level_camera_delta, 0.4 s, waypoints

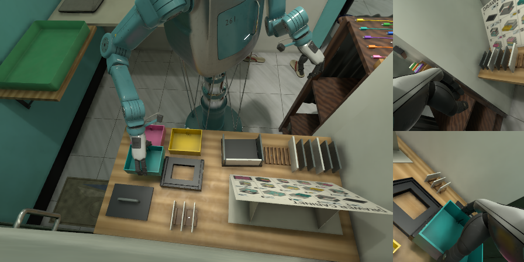R -247 770 300, 1 100 0, -8 0 -100, 96, tips 16 -15 121, 21 110 122, 4 108 125. L 414 650 610, 10 99 -2, -80 9 59, 16, tips 15 -31 124, 21 -62 125, 4 -62 125. Base. Camera 878, -5 88 48, 100 6 0

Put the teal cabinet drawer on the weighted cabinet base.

R596481515500498498498t498514503i500485504m500490501 L500500500500500500501t500500500i500500499m500500500 B500500500
